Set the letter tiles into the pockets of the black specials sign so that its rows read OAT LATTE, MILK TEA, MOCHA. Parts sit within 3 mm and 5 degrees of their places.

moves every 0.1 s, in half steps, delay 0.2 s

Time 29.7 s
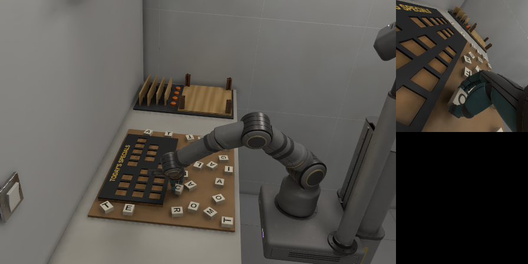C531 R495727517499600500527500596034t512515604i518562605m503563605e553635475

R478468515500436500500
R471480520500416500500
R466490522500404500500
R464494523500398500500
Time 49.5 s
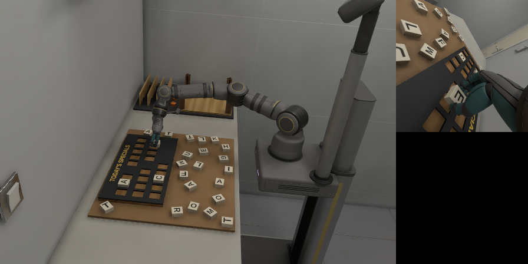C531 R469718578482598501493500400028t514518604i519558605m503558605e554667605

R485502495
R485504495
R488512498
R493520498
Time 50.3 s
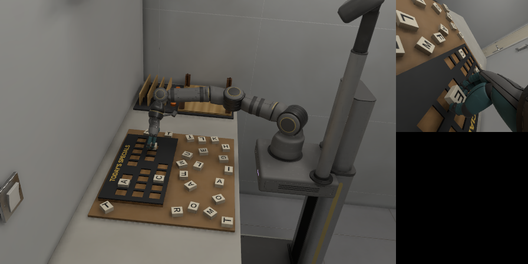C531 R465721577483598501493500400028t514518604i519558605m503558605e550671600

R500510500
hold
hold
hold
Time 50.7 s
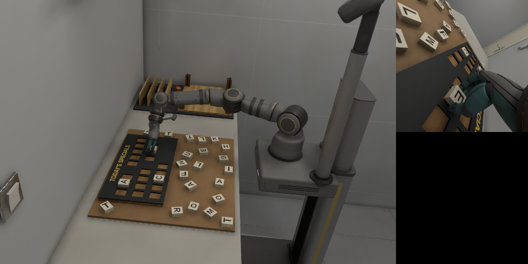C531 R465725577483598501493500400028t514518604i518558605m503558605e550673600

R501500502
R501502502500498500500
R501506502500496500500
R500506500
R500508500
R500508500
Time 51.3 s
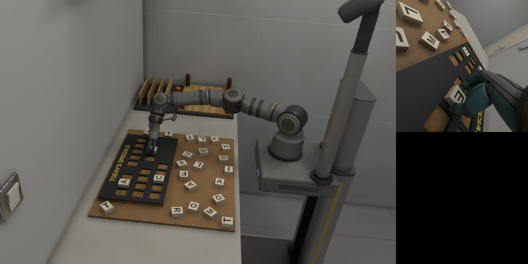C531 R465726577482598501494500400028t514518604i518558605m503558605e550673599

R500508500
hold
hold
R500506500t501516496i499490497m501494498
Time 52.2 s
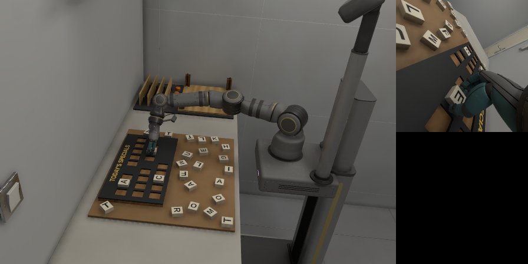C531 R465727577482598500494499400030t513515605i518558605m503559606e550674598

R500482500t500493500i500510501m500508500
R503466501t500489500i500517500m500513500
R507460506t499487500i499516500m500515500
R514466514499498498500t499491500i500510500
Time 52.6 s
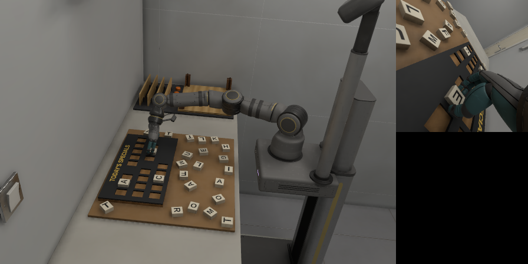C531 R465726577483598501494500400037t513513605i518563606m503563606e549674598

R533478530500492496500i500503500
R553486548500486494500t500499500
R573490566501482491500
R586490576500480489500
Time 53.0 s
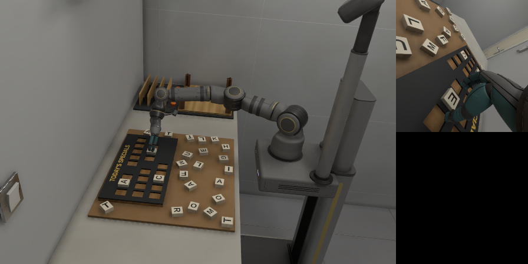C531 R468720580484599500496500400064t513501605i518578606m503577606e551670602

R593492582501478487500
R593498584501478487500e549492554
R593506584501478487500e550500549
R593512582501478487500
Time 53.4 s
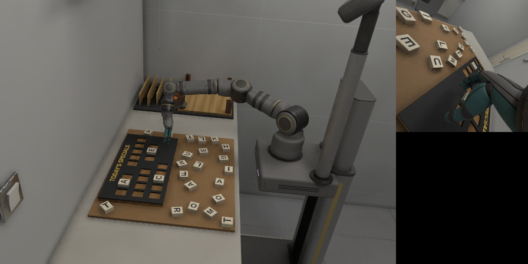C531 R483719593489599499509500400064t513501605i518577606m503578606e560666613

R583518573502480488500
R568524559501484491500
R545528538502488493500
R525528520
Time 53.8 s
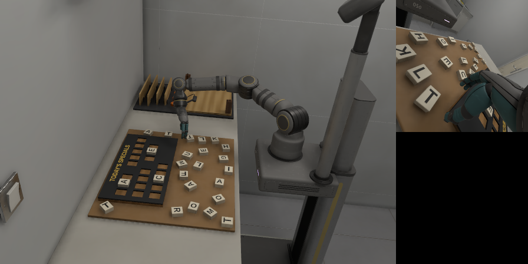C531 R500720608497600500522500402064t513501605i518577606m503578606e569665622

R510522509
R503516503
R500508500
hold
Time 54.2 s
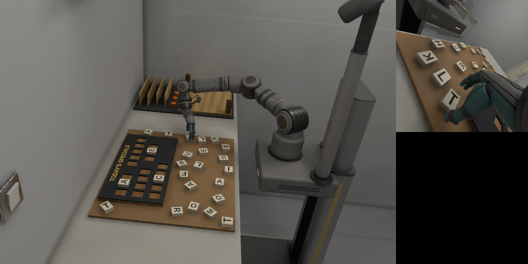C531 R506725614500600500527500404064t513501605i518577606m503578606e572666625

hold
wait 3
R497500499
hold
hold
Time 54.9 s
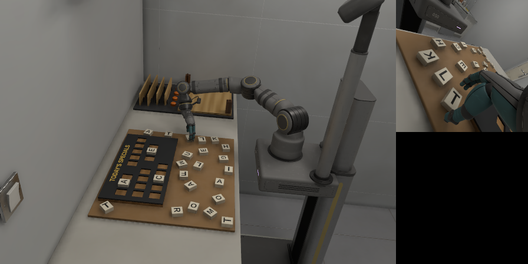C531 R506727614500600500527500404064t513501605i518577606m503578606e572667625

hold
R501512502t500502500m500498500
R501524502t500507500i500494500m500492500
R501526502t500511500i500490500m500489500
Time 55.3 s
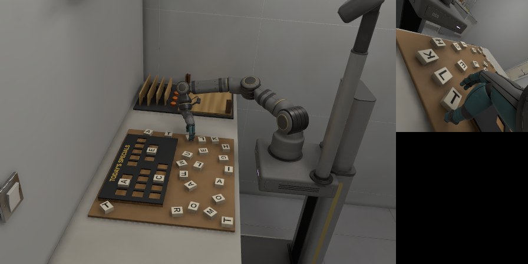C531 R506727614500600500527500404064t513501605i518577606m503578606e572667624

R500516500t500511500m500488500
Rt500510500i500490500m500488500
Rt500510500i500489500m500494500
R500490500t500504500i500494500m500494500
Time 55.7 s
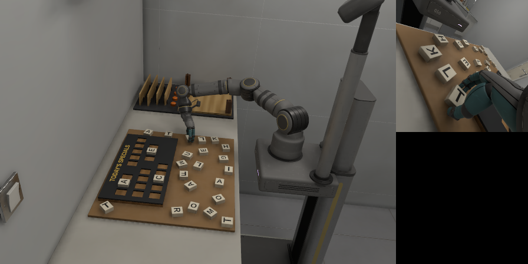C531 R506731614500600500527500404043t513511605i518568606m503566606e571669624

R500480500t500500499i500498499m500497499
R497466499t501511498i499492498m500494498
R493456494500506500500t502523494i499486496m500492497
R474452484500524500500t502531491i499482495m500490496
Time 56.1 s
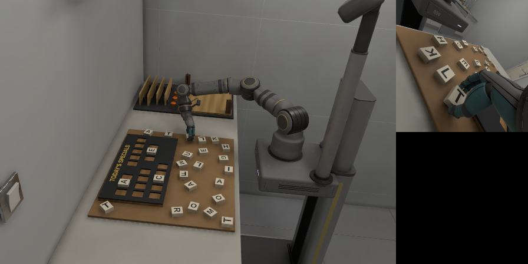C531 R506729614500600500527500404037t513512605i518563606m503562606e571668624

R455454473500544500500
R425464457500570500500t502531491i500481495m501488497
R404474443500592500500m501488497e497482493
R390482434500606500500
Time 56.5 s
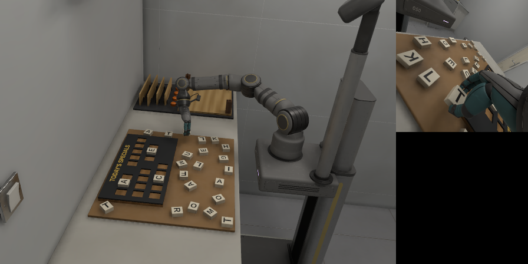C531 R500720610500600501509501400034t513515604i517561605m503561605e571664624

R384486430499610503500
R381494429499612503500t502529491i499482495
R381502429499614503500t502528492i499483495m500489496
R382510430501614502500t502527492
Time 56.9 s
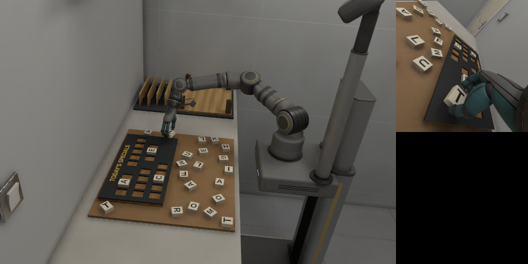C531 R480717598501600501445501417034t513514605i518561605m504561606e569659621

R385512432501610502500t502526493i499484496
R397508440501598504500
R414504450502582506500
R442506467502556506500
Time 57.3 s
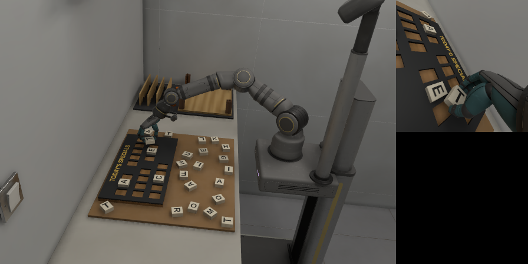C531 R459719585503600499404502474034t513514605i518561605m504561606e559650604

R467514481501532504500
R486522493
R496524500
R500522500
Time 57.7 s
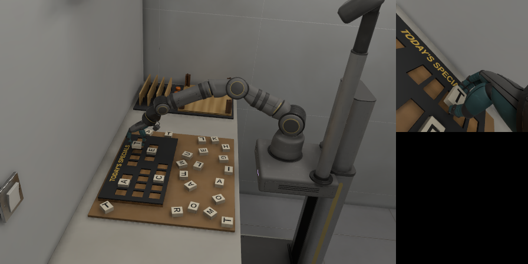C531 R449721579500600499400500507034t513514605i518561605m504561606e550652586

R501516502
R500508500
hold
hold
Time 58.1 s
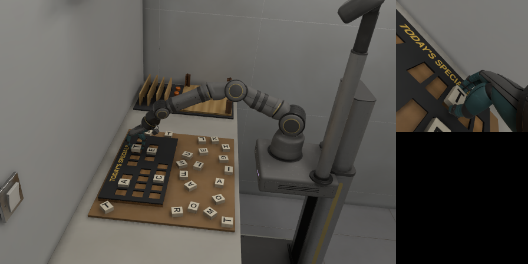C531 R448725579500600500400500507034t513514605i518561605m504561606e549654585

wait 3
R503500503
hold
hold
R500498500
hold
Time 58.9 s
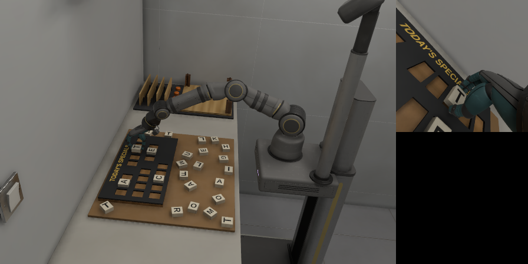C531 R449726579500600500400500507034t513514605i518561605m504561606e549654585

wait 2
R500502504500498500500
R500504504500496500500
R500506504
R501506502t503526493m500490497
R501508502
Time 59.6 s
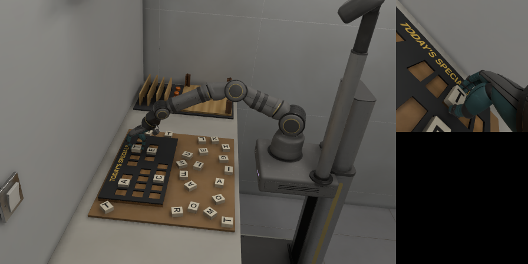C531 R449726579500600500400500506034t513514605i518561605m504561606e549654586

R501508502
R500506500
hold
hold
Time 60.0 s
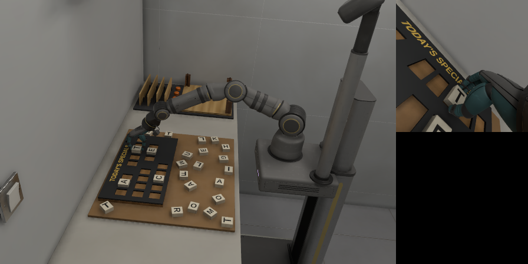C531 R449727579500600500400500505034t514514605i518561605m503561606e549655586

R500502500t502520495i499488497m500493498
R500504500t500507499i500496499m500497499
Rt500499500i500501500m500501500
R500502500t500499500i500502500m500502500
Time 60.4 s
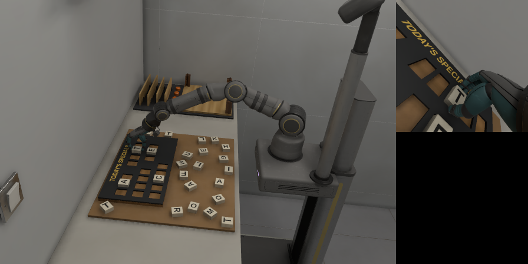C531 R449727579500600500400500505034t513514605i518561605m503561605e549655586

R500498500t500499500i500502500m500503500
R500494500t500499500i500503500m500503500
R500478500t500496500i500506500m500507500
R501464502i500506500
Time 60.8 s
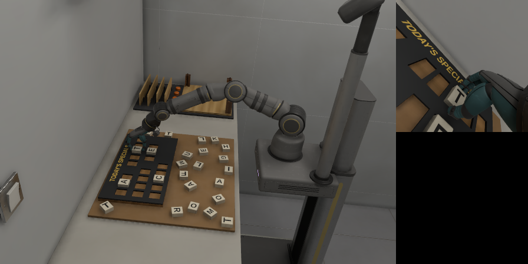C531 R449727579500600500400500506039t513511605i518563605m503563605e549655586

R505462507500506500500t500499500i500504500
R512468515500516500500e511472500
R525480531502536499500e517458489
R541486550500560500500t499501500
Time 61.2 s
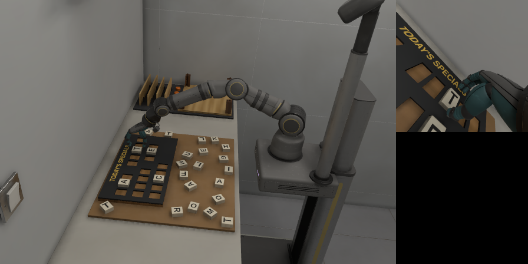C531 R449722580500600500400500508047t513508605i518569605m503569605e550652586

R558490572500582500500
R568490585500598500500
R573492592500606500500
R574496593502608499500
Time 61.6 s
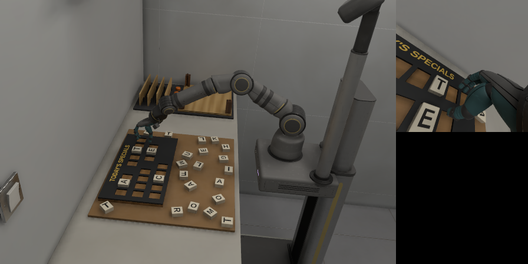C531 R457720590500600500412500547047t513509605i518569605m503569605e554643582

R575502593502608499500
R574510589502606499500
R566518579502594499500
R554524565501578497500
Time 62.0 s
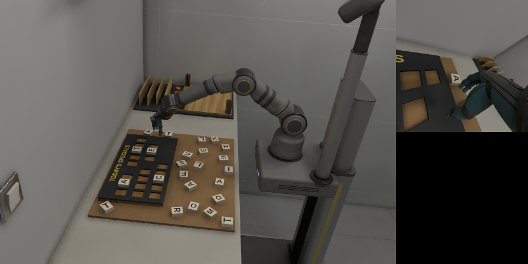C531 R471719607499600500462500592047t512509605i518569605m503569605e555640575

R537528544499552498500
R520528524499530498500
R509524512
R504518505
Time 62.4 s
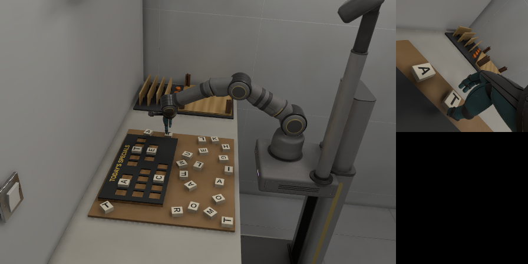C531 R480724618500600500506500600047t512509605i518569605m503569605e552645576

R501508502500500500500
hold
R500500500
hold
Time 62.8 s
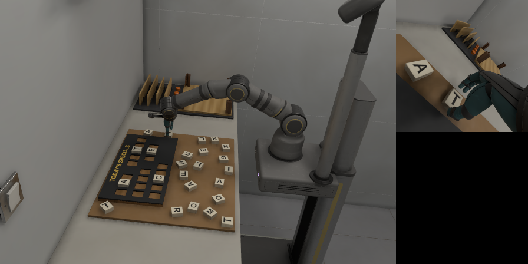C531 R481727619500600500510500600047t512509605i518569605m503569605e551648577

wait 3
R503502501
R503506503
R503510503
R503512501
R502512499
R500512500
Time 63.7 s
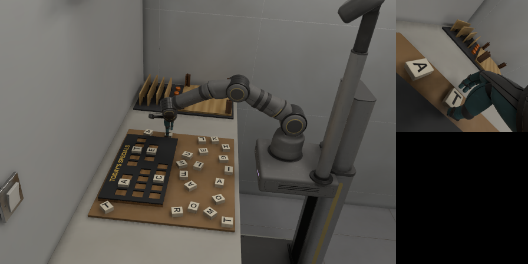C531 R481728619500600500510500600047t512509605i518569605m503569605e551648577

R501512502e498504507
hold
hold
hold
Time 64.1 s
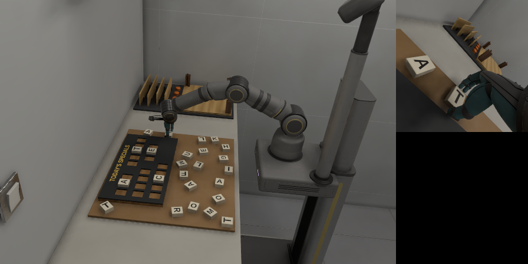C531 R481730619500600500510500600046t512510605i518569605m503569605e550649577

hold
R500502500t500506500i500495500m500494500
Rt500510500m500490500
Rt500507500i500495500m500495500
Rt500501500i500495500m500498500
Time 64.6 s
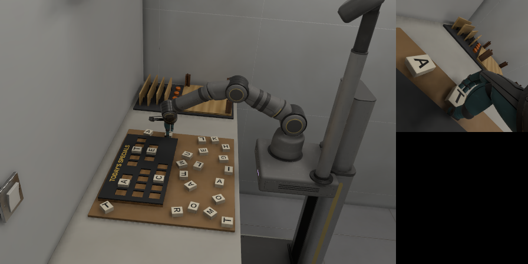C531 R481731619500600500510500600045t512510605i518568605m503568605e550649578

R500490500t500505499i499497500m500497499
R500480500t501517496i499490498m500493498
R497466499500498500500t503528492i499484496m501490497
R494456496500492500500t503530491i500482495m501489497
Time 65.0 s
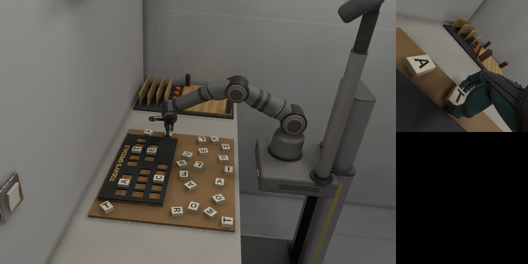C531 R481730619500600500510500600036t512514605i518563606m503563605e550649577

R483452485500476500500t503530491i500481495m501488497
R470452473500454500500
R450464455500428500500t502530490
R436476441500406500500
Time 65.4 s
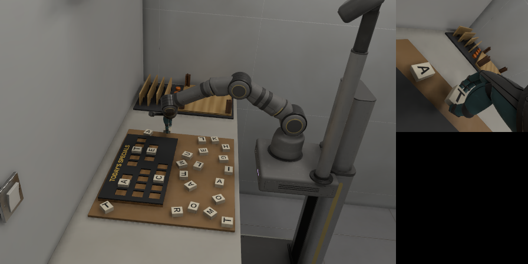C531 R479722617500600500500500600034t513516604i518563605m504563605e552645577

R426488433500392500500
R423494430500388500500
R421500430498386501500
R422506432498388501500
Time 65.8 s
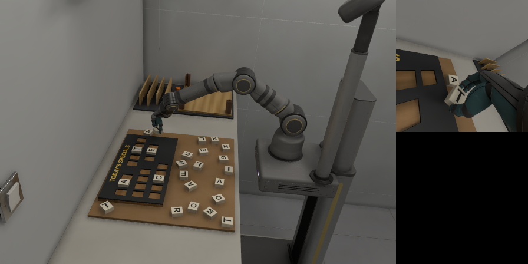C531 R469718608501600500450500587034t512516604i519563605m504563606e555639577

R430506442499400503500
R442506452499418503500
R462510470499446503500
R479518485498470501500
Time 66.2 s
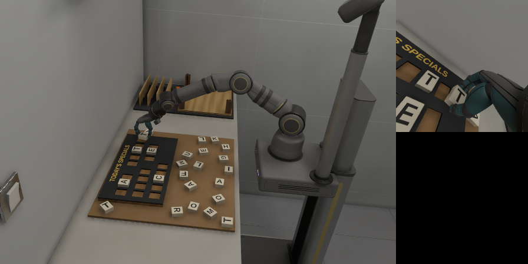C531 R453719593501600501404501527034t512516604i519563605m504563606e554645586

R491524495498486501500t504530490
R497524499
R500520500
R500514500
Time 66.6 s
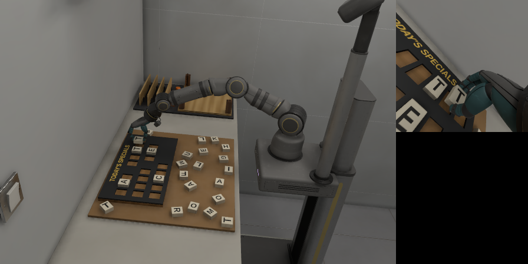C531 R449722590500600501400500507034t513516604i519563605m504563606e551653591

R500510500
R501504502
hold
hold
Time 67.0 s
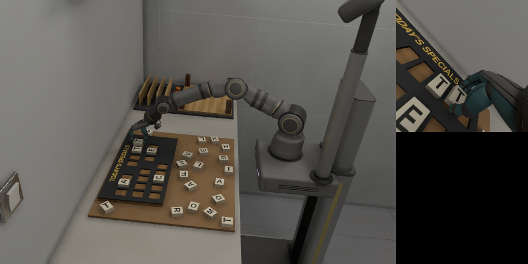C531 R449725590500600500400500507034t513516605i519563605m504563606e550655591

R503500501
R503502503
R503506503500498500500
R501508502
R501510502
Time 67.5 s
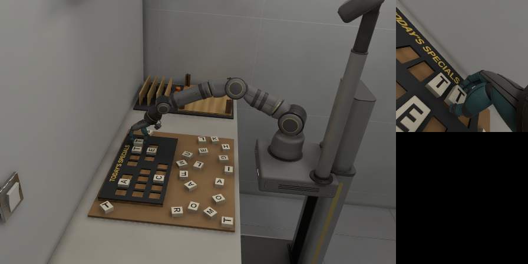C531 R450725590500600500400500507034t513516605i519563605m504563606e551654591

R501510502
R501508502
hold
hold
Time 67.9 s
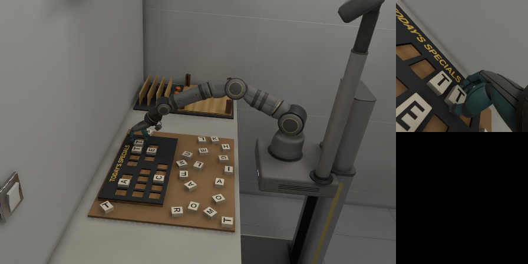C531 R450727591500600500400500506034t513516605i519563605m504563606e550655592

R500504500t502523494i499486497m500491498
R500506500t501508499i499495499m500497499
Rt500499500i500501500m500501500
Rt500499500i500501500
R500502500t500498500i500502500m500502500
R500496500t500498500i500502500m500503500
R500480500t500494500i500506500m500506500e505494507
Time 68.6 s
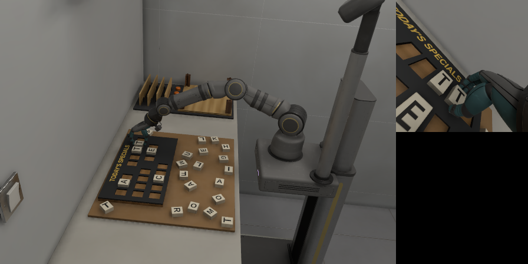C531 R450727591500600500400500506037t513514605i519564605m504564605e550656591

R503464501t500489500i500512500m500512500
R509460505500496500500t500488500i500513500m500512500
R520468507500486500500t500492500i499508500m500508500
R546480514500466500500
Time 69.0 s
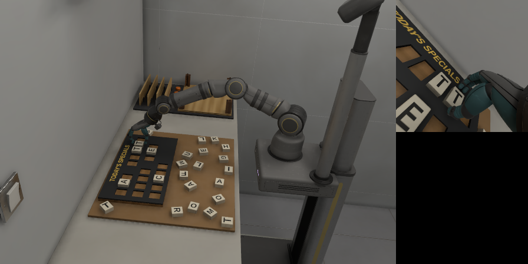C531 R450725590500600500400500506048t513509605i519570605m504570605e551654592

R576488524497446499500
R605490532499426498500
R624488535499412498500
R632486536498404501500
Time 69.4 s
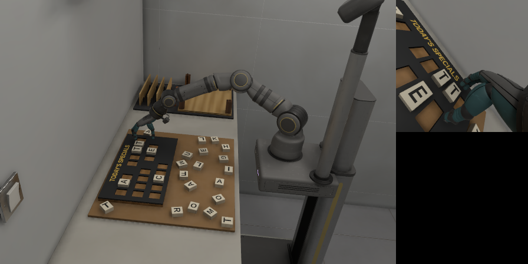C531 R455720592500600501400500492064t513501605i518578605m504578605e558649601

R635488537498402501500e591540595
R635494537498402501500
R636502539497402499500
R636510539497402499500
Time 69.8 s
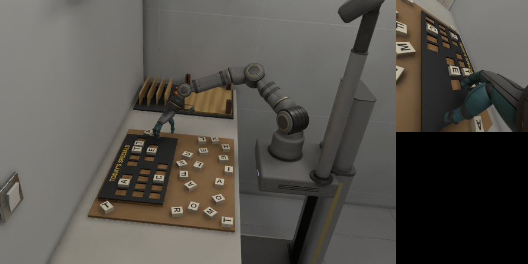C531 R481718600500600501424501435064t513501605i518578605m504578605e575651621

R631516537499404496500
R616520532499414496500
R596526526499430496500
R565528517499452498500
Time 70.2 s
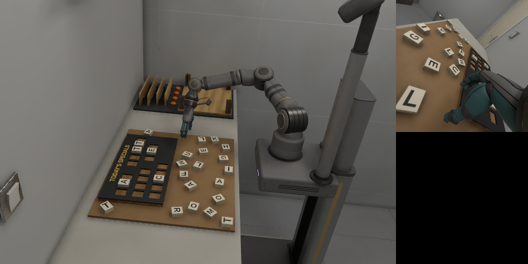C531 R506720607499600501477500403064t513501605i518578605m504578605e586657630

R539528511499472498500e507518508
R517524504e504516505
R505518502e499512503
Re498506501
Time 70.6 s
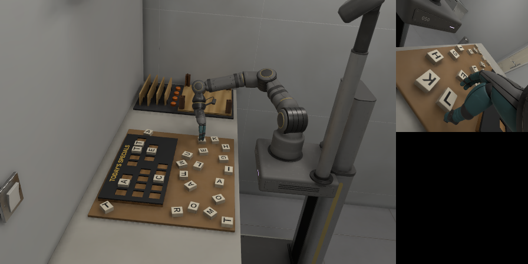C531 R519724611499600500510500400064t513501605i518578605m504578605e590660632

hold
R499500498
hold
hold
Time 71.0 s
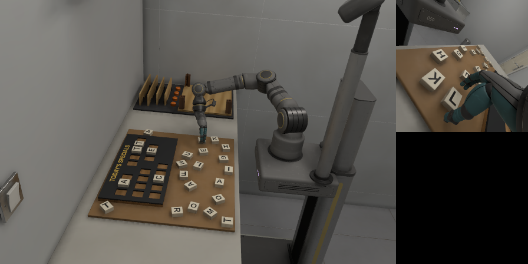C531 R520727611500600500513500401064t513501605i518578605m504578605e590662632

hold
hold
hold
R499500498
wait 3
R501512502500498500500t500502500i500498500m499497500
R501524502t500507500i500492500m499492500
R501524502t500511500i500488500m500488500
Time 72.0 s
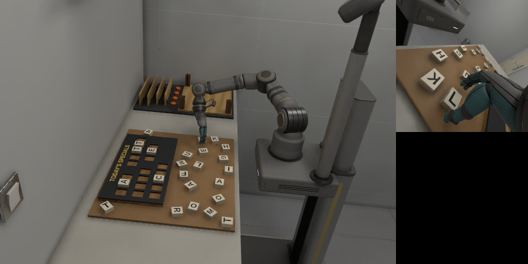C531 R520727611500600500513500401064t513501605i518578605m504578605e590662632

R500514500t499511500i500489500m500488500
Rt499510500i500489500m500488500
R500500500t500510500i500495500m500495500
R500490500i500495500m500495500
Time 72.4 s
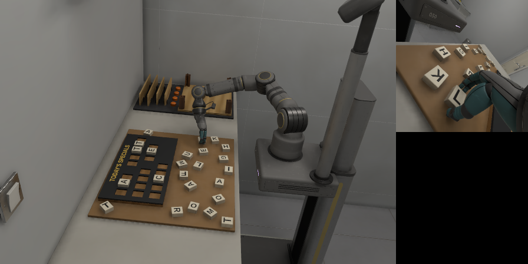C531 R521731611500600500514500401045t513510605i518567605m503567605e589664633

R500480500t500503499i500496499m500497499
R497468497t501514497i500488498m500493498
R491458495500504500500t502525493i500482495m500490496
R476452482500516500500t502529492i499482495m501490497
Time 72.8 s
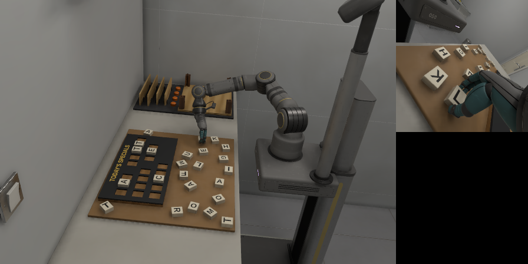C531 R521729611500600500514500401036t513513605i518563606m503562606e590663633

R457454468500530500500t502531490i499480494m501488496
R430464448500548500500
R411476434500562500500
R397484425500570500500t502530491e461480477
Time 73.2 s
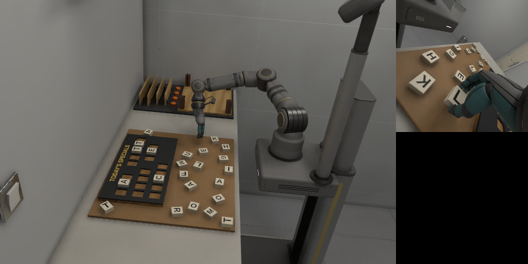C531 R517721608500600500505500400034t513514605i517561605m504561605e589659631

R392486422500574500500
R391488420498576501500
R390490419499576503500t503529492i499481495m500488497
R390496419501576502500t503528492
